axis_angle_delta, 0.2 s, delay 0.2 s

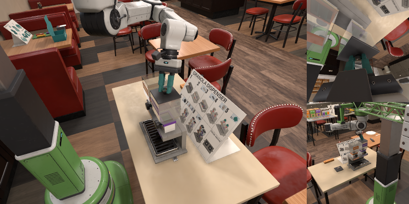R 503 -137 1127, -29 -31 -91, 73 -68 0, 25. Base. Camera 313 -696 1549, 18 75 -63, 95 -30 -9

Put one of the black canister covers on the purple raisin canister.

position: 0.0 0.0 -0.1; rotation: 0.16 0.99 0.02 0.5; gripper: 4.1
